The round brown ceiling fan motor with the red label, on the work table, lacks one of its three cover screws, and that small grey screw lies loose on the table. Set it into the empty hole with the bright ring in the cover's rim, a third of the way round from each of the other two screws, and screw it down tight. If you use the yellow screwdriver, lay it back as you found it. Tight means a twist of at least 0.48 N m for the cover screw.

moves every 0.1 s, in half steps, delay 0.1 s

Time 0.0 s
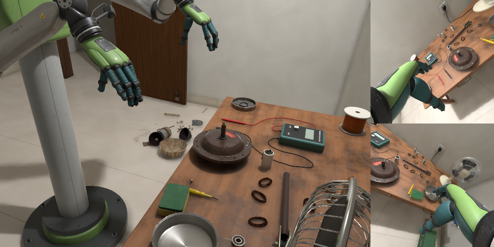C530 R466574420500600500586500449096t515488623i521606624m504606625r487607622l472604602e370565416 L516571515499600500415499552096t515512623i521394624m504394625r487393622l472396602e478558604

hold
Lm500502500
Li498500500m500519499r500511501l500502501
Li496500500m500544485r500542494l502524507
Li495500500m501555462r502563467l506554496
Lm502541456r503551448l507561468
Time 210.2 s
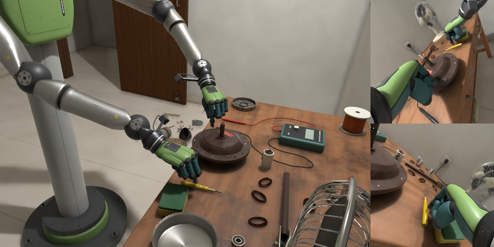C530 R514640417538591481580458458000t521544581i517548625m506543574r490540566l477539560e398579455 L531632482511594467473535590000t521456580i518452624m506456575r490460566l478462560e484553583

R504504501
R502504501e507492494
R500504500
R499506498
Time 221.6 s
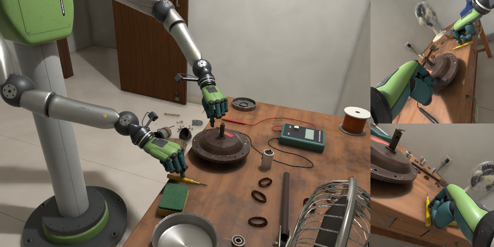C530 R504643427537591481581458458000t521544581i517550625m506543574r490540566l477539560e384589454 L531632482511594467473535590000t521456580i518452624m506456575r490460566l478462560e484553583

Ri500499500
Ri500499500
R500500500
Ri500498499
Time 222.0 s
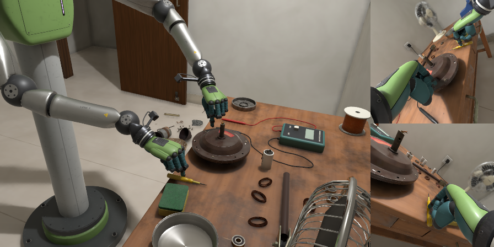C530 R505643428537591481580458458000t521544581i517549625m506543574r490540566l477539560e384589455 L531632482511594467473535590000t521456580i518452624m506456575r490460566l478462560e484553583

hold
R500498500
R500492500
R499486498i500497499
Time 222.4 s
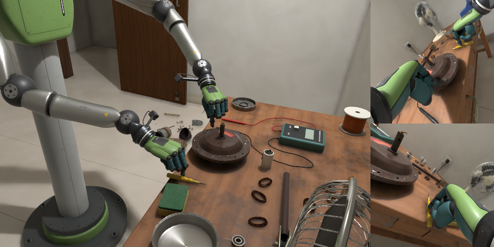C530 R505642428537591481580458458000t521544581i517548624m506543574r490540566l477539560e384589455 L531632482511594467473535590000t521456580i518452624m506456575r490460566l478462560e484553583

R496486495
R493492492i500499500
R494496495i500501501
Ri500502501
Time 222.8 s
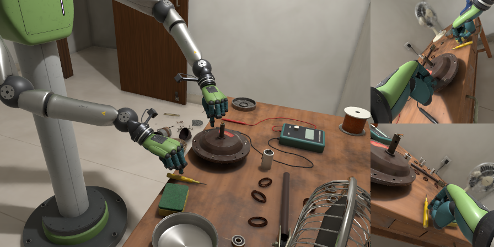C530 R504640427537591481580458458000t521544581i517546624m506543574r490540566l477539560e383590453 L531632482511594467473535590000t521456580i518452624m506456575r490460566l478462560e484553583

hold
hold
R499506498
R501510498
R501508498
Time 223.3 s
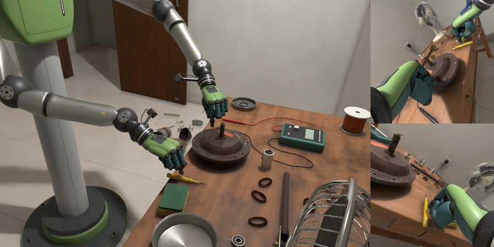C530 R504640426537591481581458458000t521544581i518548625m506543574r490540566l477539560e382590453 L531632482511594467473535590000t521456580i518452624m506456575r490460566l478462560e484553583

hold
hold
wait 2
R500502500
R498506501
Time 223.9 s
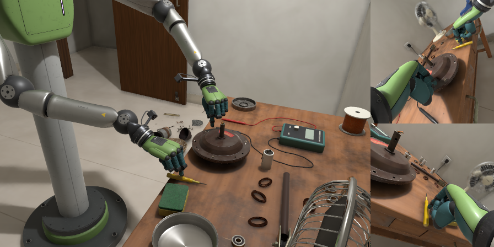C530 R504641426537591481580458458000t521544581i518548625m506543574r490540566l477539560e383590453 L531632482511594467473535590000t521456580i518452624m506456575r490460566l478462560e484553583

R498506501
R500506500
R500506500
R500506500
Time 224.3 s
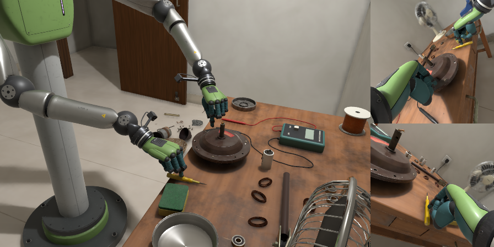C530 R504642426537591481580458458000t521544581i518548625m506543574r490540566l477539560e383590454 L531632482511594467473535590000t521456580i518452624m506456575r490460566l478462560e484553583

R500500500
hold
Ri499500500
hold
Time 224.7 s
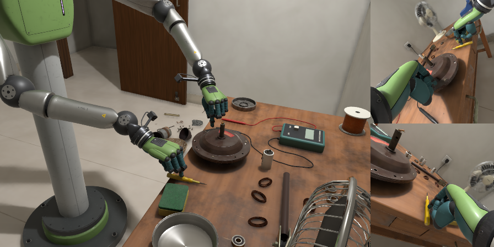C530 R504642426537591481580458458000t521544581i517548625m506543574r490540566l477539560e383590454 L531632482511594467473535590000t521456580i518452624m506456575r490460566l478462560e484553583

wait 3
R499502498
R500502500
R501502504
R502504508
R503502510
R503504510
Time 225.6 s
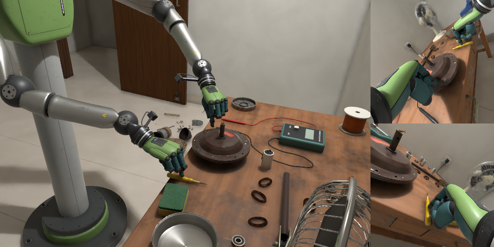C530 R504642427537591481580458458000t521544581i517548625m506543574r490540566l477539560e383590455 L531632482511594467473535590000t521456580i518452624m506456575r490460566l478462560e484553583

R503504510
R502504508i500499500
hold
hold
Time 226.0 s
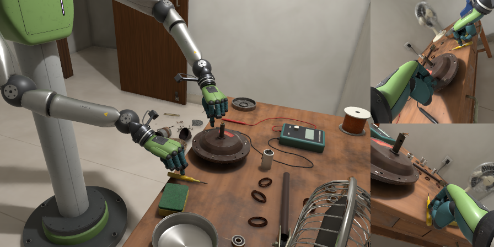C530 R505642429537591481580458458000t521544581i517548625m506543574r490540566l477539560e384590456 L531632482511594467473535590000t521456580i518452624m506456575r490460566l478462560e484553583

R500502500
hold
R500496500
R500490500
R499488498
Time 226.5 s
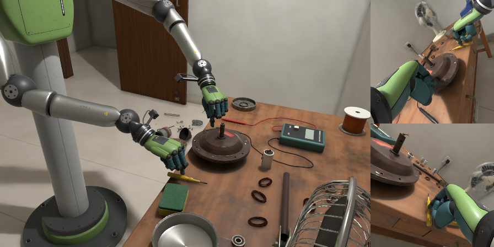C530 R505642429537591481580458458000t521544581i517548624m506543574r490540566l477539560e384590456 L531632482511594467473535590000t521456580i518452624m506456575r490460566l478462560e484553583

R498490494
R498494492
hold
hold
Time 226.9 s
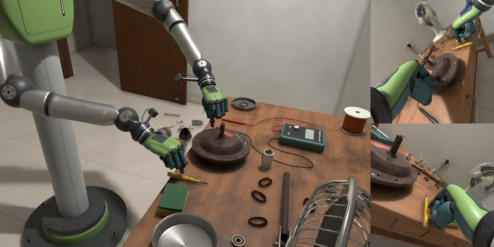C530 R504640428537591481580458458000t521544581i517548624m506543574r490540566l477539560e383590454 L531632482511594467473535590000t521456580i518452624m506456575r490460566l478462560e484553583

hold
R500486500
R500470500
R499464498
R500470500
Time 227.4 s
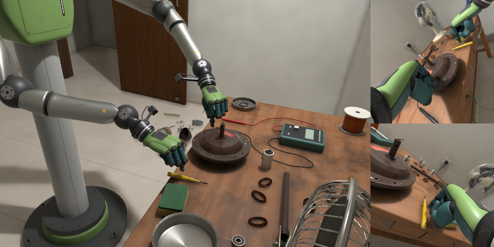C530 R504637428537591481580458458000t521544581i517548624m506543574r490540566l477539560e382590453 L531632482511594467473535590000t521456580i518452624m506456575r490460566l478462560e484553583

R501482502
R500494500
hold
R500500500500502500500
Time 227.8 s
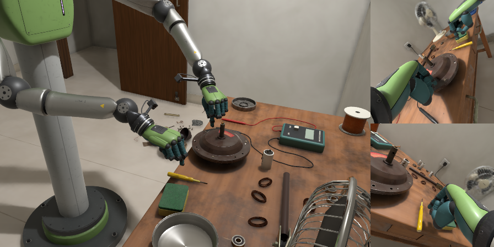C530 R504632428537591481581458458000t521544581i517548624m506543574r490540566l477539560e381590452 L531632482511594467473535590000t521456580i518452624m506456575r490460566l478462560e484553583

R500500500
hold
Ri500501500
Rt500501508i499509503
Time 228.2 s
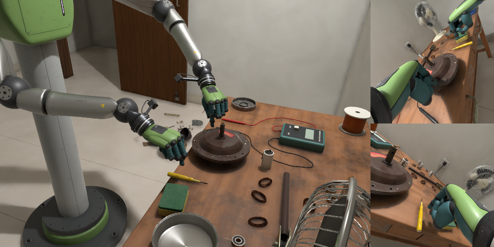C530 R504632428537591481580458457000t521544581i517548624m506543574r490540566l477539560e381590452 L531632482511594467473535590000t521456580i518452624m506456575r490460566l478462560e484553583

Rt498492529i497528505
Rt496468542i498544502l501500500
Rt495449533i499545497
Rt497455515i501532495
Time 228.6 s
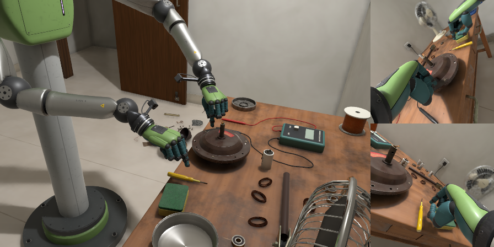C530 R504633428537591481580458457007t519536609i515573629m506543574r490540566l478539560e381590452 L531632482511594467473535590000t521456580i518452624m506456575r490460566l478462560e484553583

Rt498472500i500518496
hold
Rl501501500
R500500500498498501500t500504501i500497501
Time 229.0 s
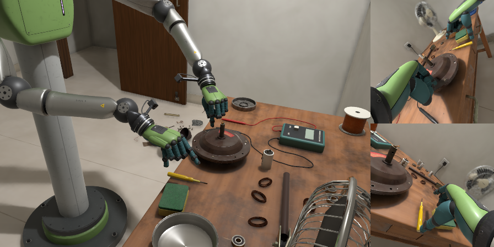C530 R504632428537591481580458457069t515490624i515604624m506543574r490540566l478538560e381590452 L531632482511594467473535590000t521456580i518452624m506456575r490460566l478462560e484553583

R496500501492486502500t500510501i500492501
R493498504484474503500t500512501i500488501
R491498505480468504500t500511499i500490500
R491498505480468504500t500509494i500495498
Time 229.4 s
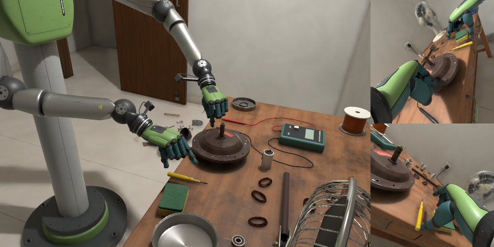C530 R503632428538590479584457468056t515498625i515595627m506543574r490540566l479539560e379589449 L531632482511594467473535590000t521456580i518452624m506456575r490460566l478462560e484553583

R492502502482468503500t500511487i500493490
R493506504482468503500t501511484i501489483
R497508503482468503500t501509488i501490484
R498510501482468503500t501511494i501491491
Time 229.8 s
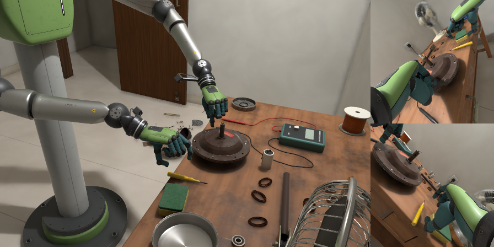C530 R502633429541587475590456496035t516513613i515582617m506543574r490540566l479539560e376585439 L531632482511594467473535590000t521456580i518452624m506456575r490460566l478462560e484553583

R498510499482468503500t501510497i501490497
R498508501482466503500t501506499i501495500
R498508501480466504500t500501499i501495500
R500510500480468504500i501496500
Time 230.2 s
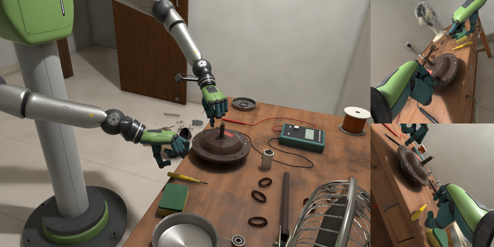C530 R502635429546584473588460525018t517524606i517570608m506543574r490540566l479539560e378576430 L531632482511594467473535590000t521456580i518452624m506456575r490460566l478462560e484553583

R500510500483468505500i500496500
R500508500483468505500t501503500i500498500
R499508498480468504500t500501500
R500508500480468504500t500502500i500497499m500500499r500501499l500500499
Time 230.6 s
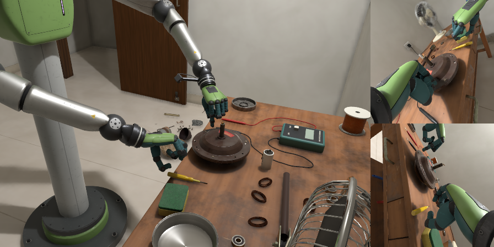C530 R502636429551582472580468550016t517524606i517567608m506543574r490540566l479539560e384565424 L531632482511594467473535590000t521456580i518452624m506456575r490460566l478462560e484553583

R499506498480468504500i499500500m500500501r500500501l500499500
R500506500483468505500i500499500m501500500r500500501
R500508500483468505500t500502500i500501500m500500501
R500508500480466504500
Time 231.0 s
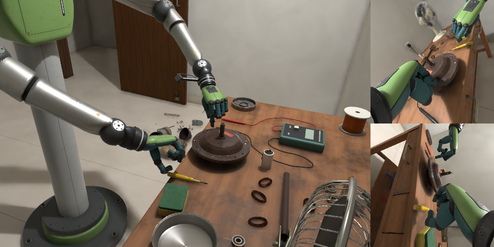C530 R502638429555579473566479572014t517526606i517566608m506543574r490540566l479539560e392556423 L531632482511594467473535590000t521456580i518452624m506456575r490460566l478462560e484553583

R500508500480468504500t500501500l500501500
R500506500480468504500
R500506500482470503500
R499506498485474504500
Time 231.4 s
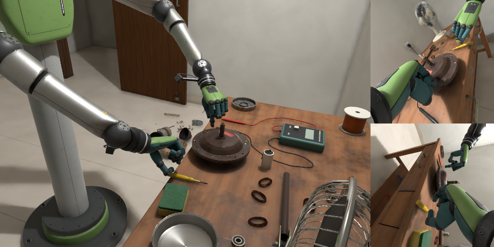C530 R502639429561576476543494590012t517527606i517566608m506543574r490540566l478539560e399552427 L531632482511594467473535590000t521456580i518452624m506456575r490460566l478462560e484553583

R500506500490484503500
R500504500496494501500
R500506500
hold
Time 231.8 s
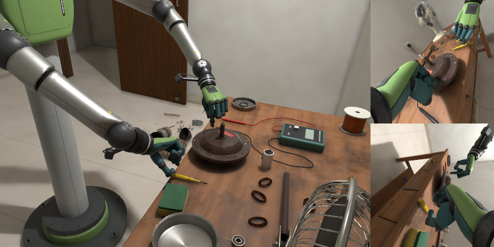C530 R502640429562575478534500594013t517527606i517566608m506543574r490540566l478539560e401552429 L531632482511594467473535590000t521456580i518452624m506456575r490460566l478462560e484553583

hold
hold
hold
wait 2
R500522500
